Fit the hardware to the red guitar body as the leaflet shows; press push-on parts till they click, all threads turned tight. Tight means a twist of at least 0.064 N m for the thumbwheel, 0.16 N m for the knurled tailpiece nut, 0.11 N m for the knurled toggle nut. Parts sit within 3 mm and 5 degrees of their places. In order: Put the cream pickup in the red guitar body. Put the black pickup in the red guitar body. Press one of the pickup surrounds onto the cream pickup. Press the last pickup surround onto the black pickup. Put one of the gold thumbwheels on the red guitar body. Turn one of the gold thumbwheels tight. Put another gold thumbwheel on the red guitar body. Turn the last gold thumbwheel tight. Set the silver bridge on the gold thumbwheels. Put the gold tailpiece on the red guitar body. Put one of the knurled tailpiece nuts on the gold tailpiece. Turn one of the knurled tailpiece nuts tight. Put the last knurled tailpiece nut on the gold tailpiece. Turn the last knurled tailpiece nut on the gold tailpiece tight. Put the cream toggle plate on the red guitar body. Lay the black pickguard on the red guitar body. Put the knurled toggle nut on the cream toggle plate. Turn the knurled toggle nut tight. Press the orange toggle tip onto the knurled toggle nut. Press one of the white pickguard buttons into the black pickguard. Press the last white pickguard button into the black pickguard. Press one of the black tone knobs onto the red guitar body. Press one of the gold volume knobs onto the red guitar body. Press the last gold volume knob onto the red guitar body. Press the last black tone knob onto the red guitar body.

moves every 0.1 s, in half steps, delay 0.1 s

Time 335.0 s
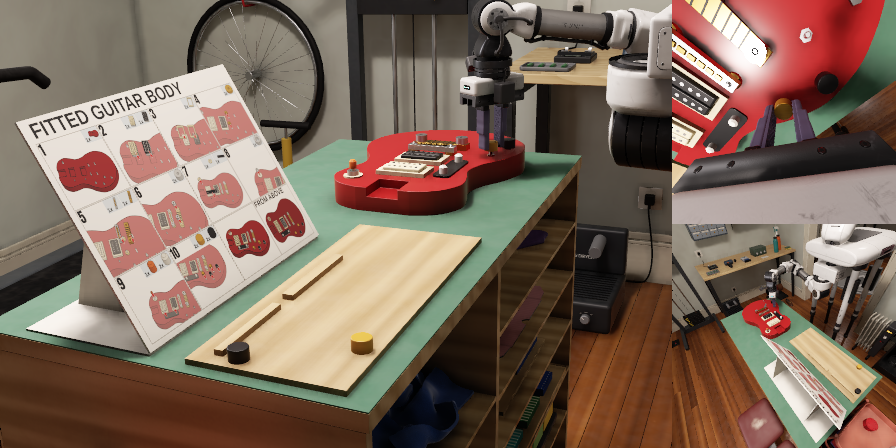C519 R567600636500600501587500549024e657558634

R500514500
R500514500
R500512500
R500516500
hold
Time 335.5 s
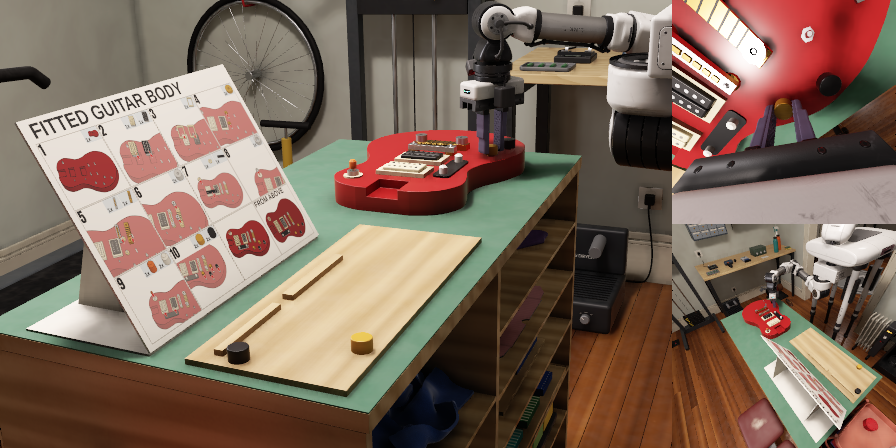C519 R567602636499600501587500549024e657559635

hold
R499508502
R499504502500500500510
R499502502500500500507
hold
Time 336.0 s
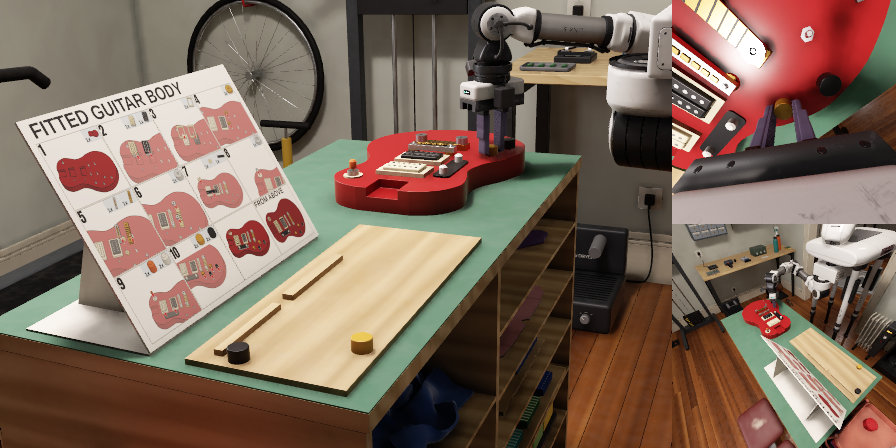C519 R567602636500600501587500549024e657559635

hold
R498498499
R499480495
R495462485500500500504
R484462453
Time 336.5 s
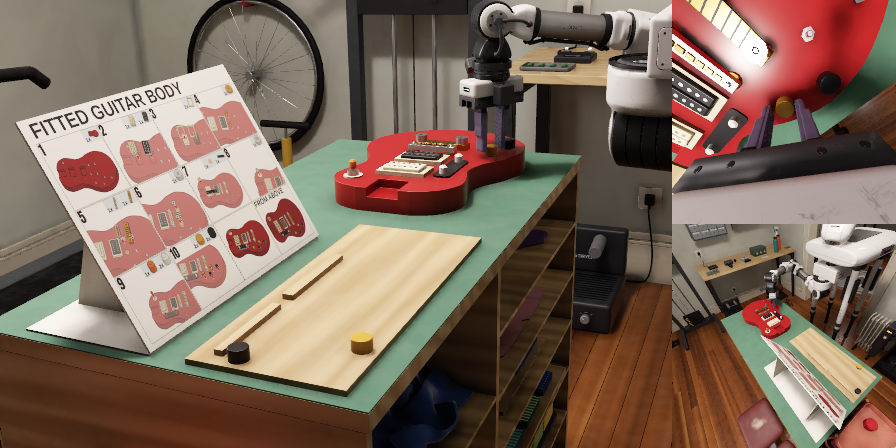C519 R567598634500600501587500549031e656557634

R471474420
R464484401
R463490396
R462496393
R461498390
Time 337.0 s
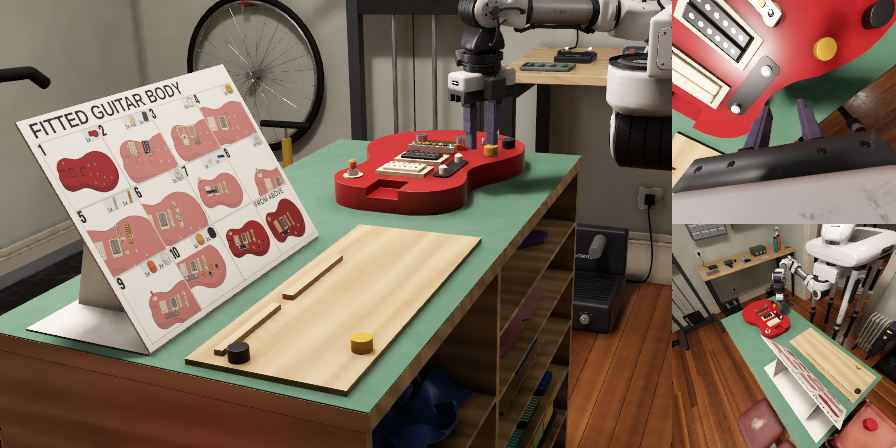C519 R558594610500600501587500549035e643546637

R461500390e415468514
R462500393e396492521
R462502393e379510523
R460502392e371504513
R460502392e365500500
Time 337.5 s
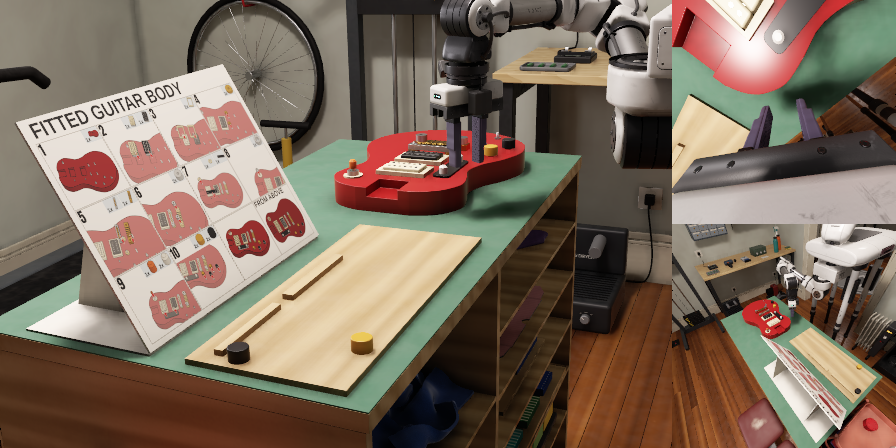C519 R547594581500600501587500549035e615543641

R462504393498500499500e360502488
R462506393e355512478
R462506393e361506463
R460506392e364510451
R462504393e377500437
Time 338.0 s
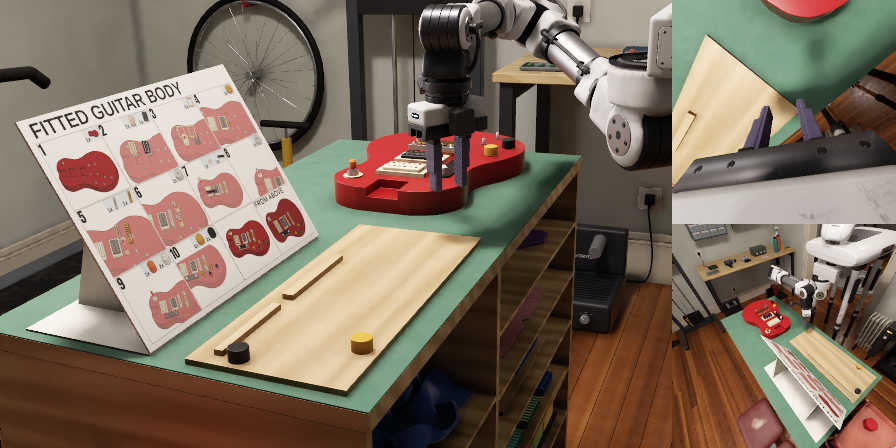C519 R537595553500600501587500549035e577544633

R462506393e381506430
R462506393e388512423
R462508393e402504415
R461510395e419492409
R461508395e429490405
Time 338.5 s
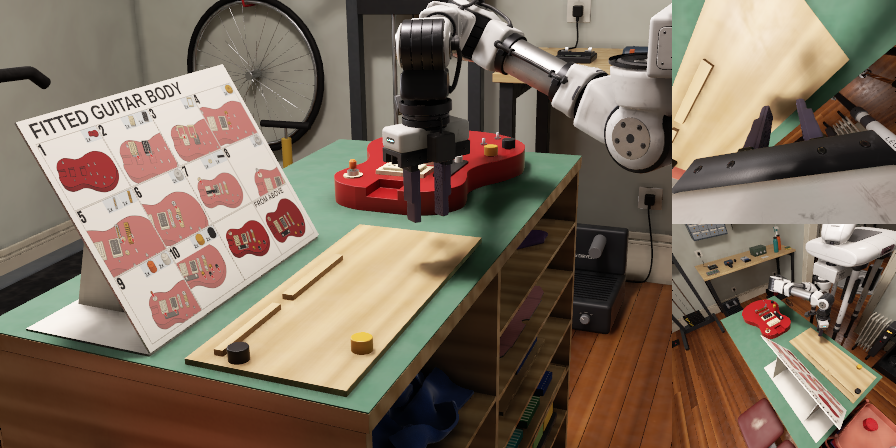C519 R528597527500600500587500549035e553545617

R459508394
R459510394
R461512395
R461512395
R459512394
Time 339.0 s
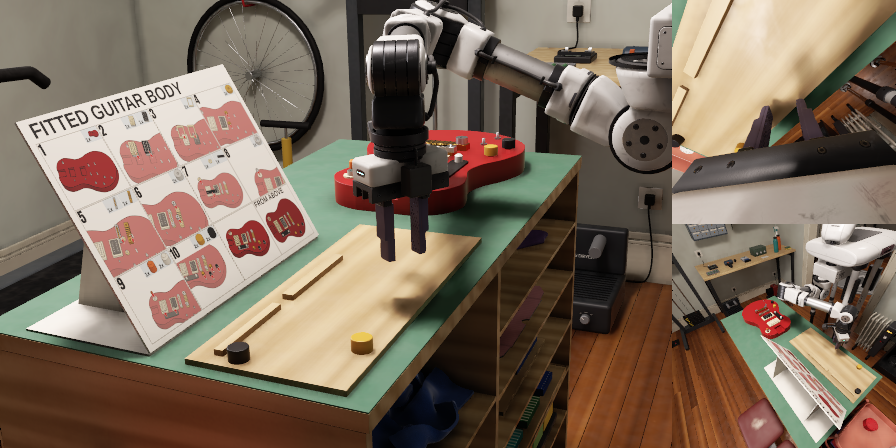C519 R518599499500600500587500549035e536543590

R459512394499500502500e467518396
R460514396
R461518402
R464518413
R474518435
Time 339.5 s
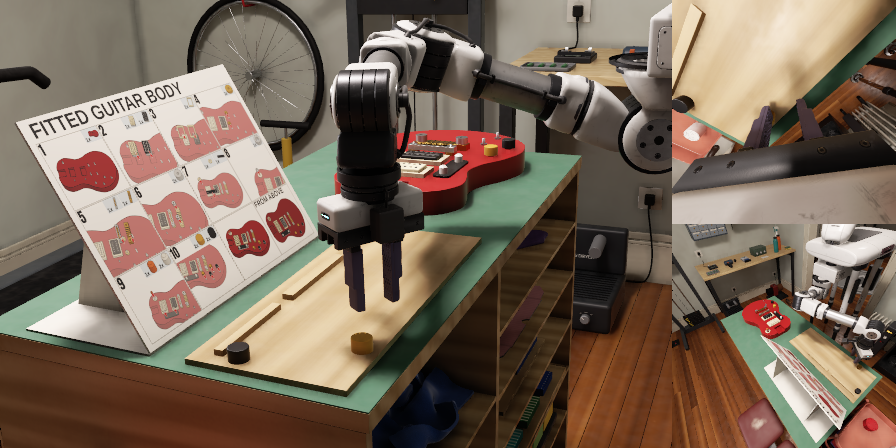C519 R507603469500600500587500549035e528548557

R481516458
R488510481
R494504494499500502500
hold
hold
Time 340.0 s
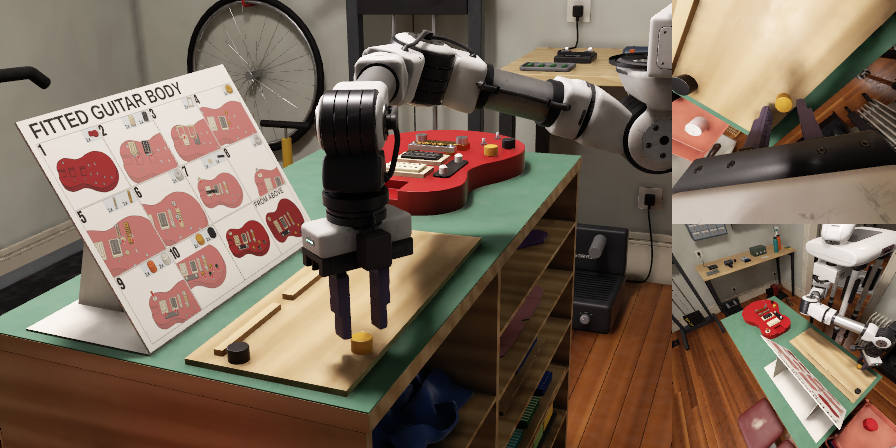C519 R505606463500600499587501549035e527550551

R499510502
R500522500
R500526500
R500520500
hold
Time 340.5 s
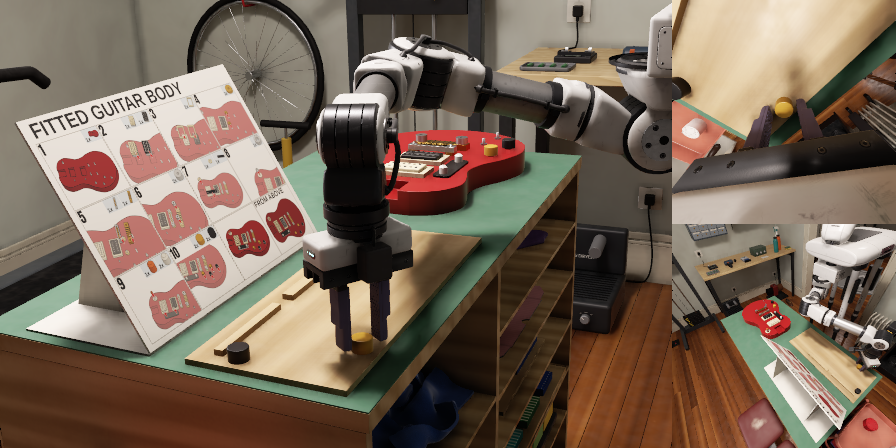C519 R505610463500600499587501549035e527551551

R500502500
R500500500500500500480
hold
hold
hold
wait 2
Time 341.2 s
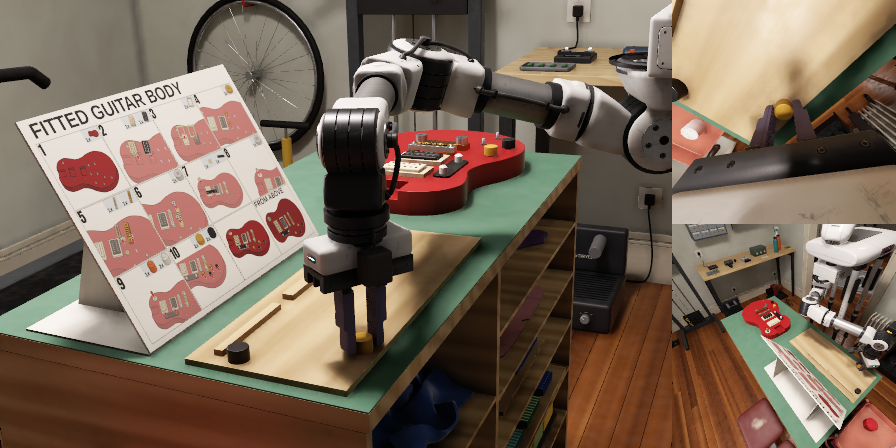C519 R504610463500600499587501549024e527552551

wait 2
R503482511
R510466527
R518460555
R524464580
R528468596
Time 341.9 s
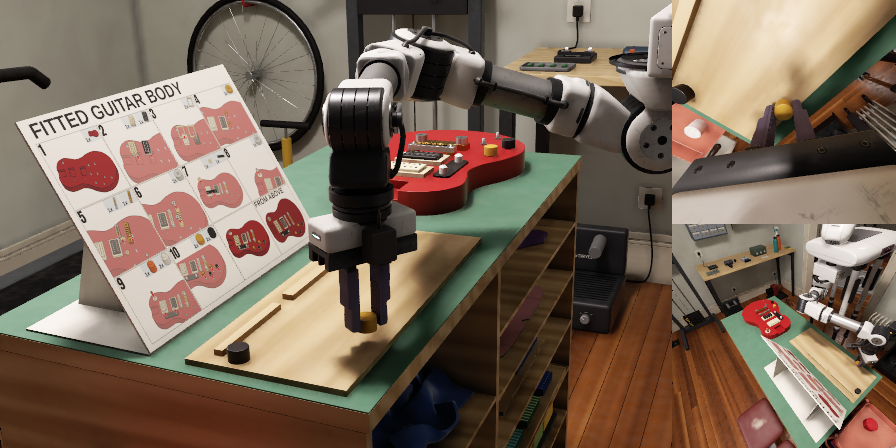C519 R507605469499600499587501549024e528548557

R532472601e520484603
R535478605e523494605
R535482605e521518604
R534484607e527522603
R534486607e538512603
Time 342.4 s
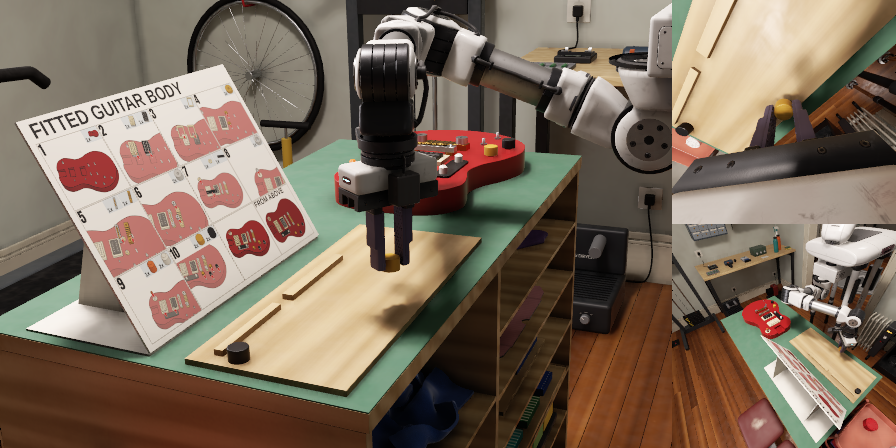C519 R515598495499600499587502549024e533545585

R534486607e549502600
R534488607e557506600
R534490607e561512596
R535490608e571510592
R535492608e585500591
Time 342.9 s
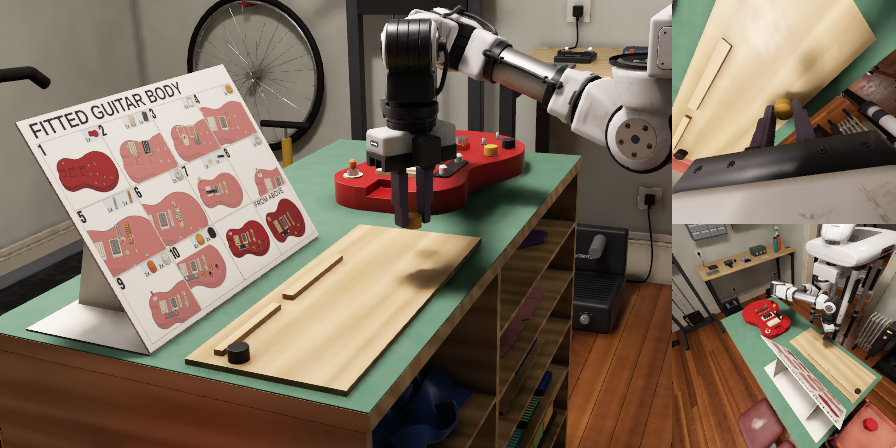C519 R524595524499600500587501549024e547548611

R534492607
R534492607
R534494607
R534494607
R535494608e622506557
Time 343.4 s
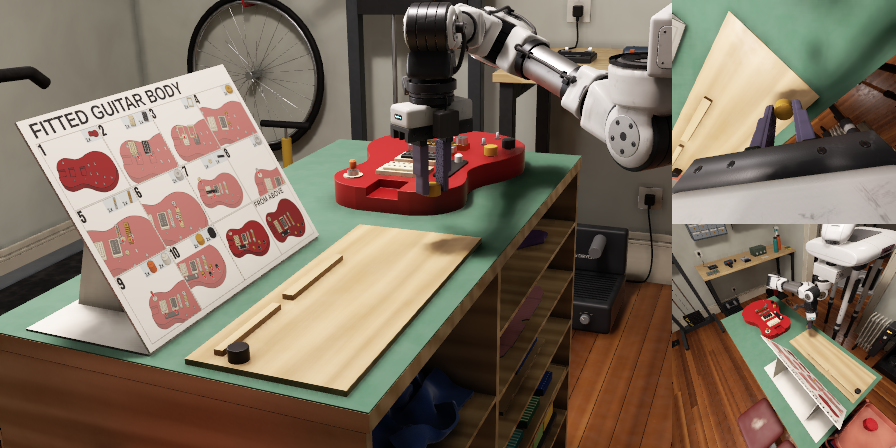C519 R533593552499600500587501549024e571551633

R534496610e634496548
R533496608e635492535
R534498607e629498522
R534498607e628496512
R534498607500500500500e622500503
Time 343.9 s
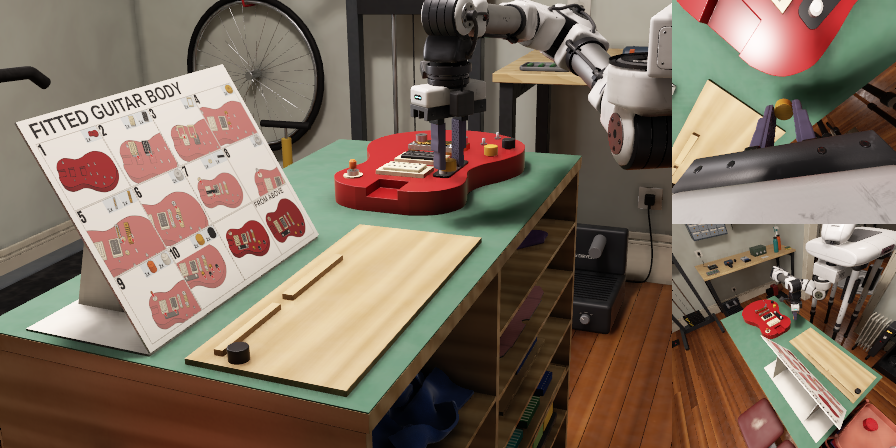C519 R542592580499600500587500549024e604552644

R534498607e615496492
R535500605e604498486
R535500605e591504485
R534502607e583494478
R534504607e572498478
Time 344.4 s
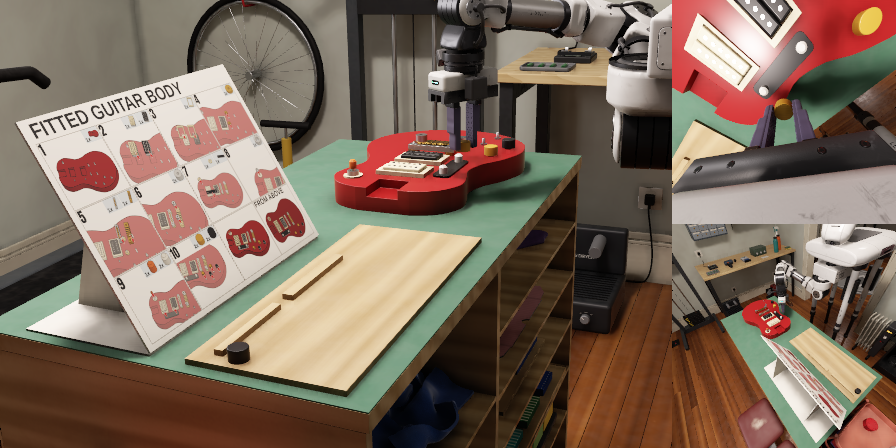C519 R552592611500600500587500549024e638552641

R532504606e560508482
R532504606e551492477
R534506607e543492479
R535508605
R530514598
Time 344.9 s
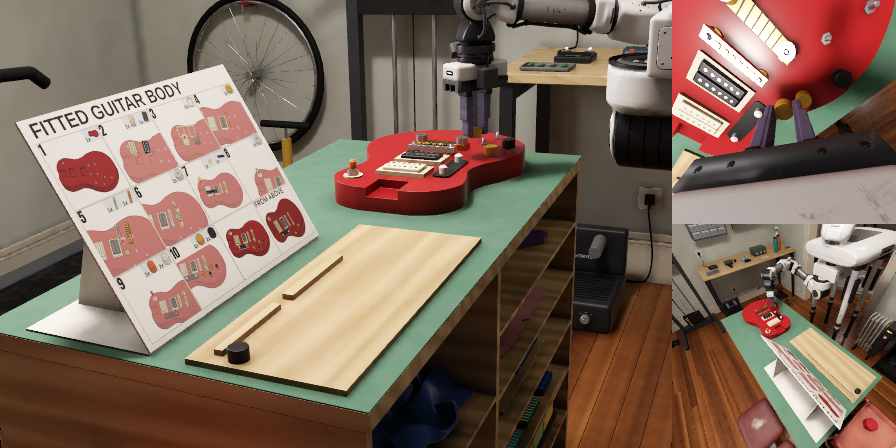C519 R561593637500600500587500549024e650552636

R526516588
R519518565
R511518539
R505512519
R501504505
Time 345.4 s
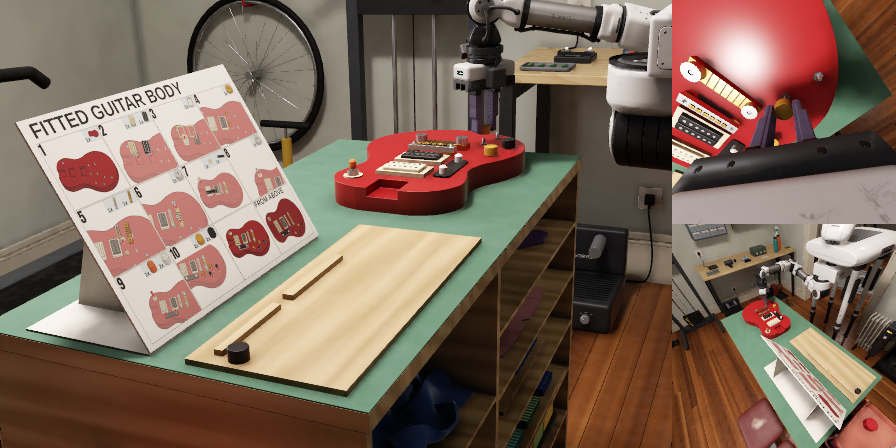C519 R567597657500600500587500549024e654557636

hold
hold
R498504499
R498506499
R498508499
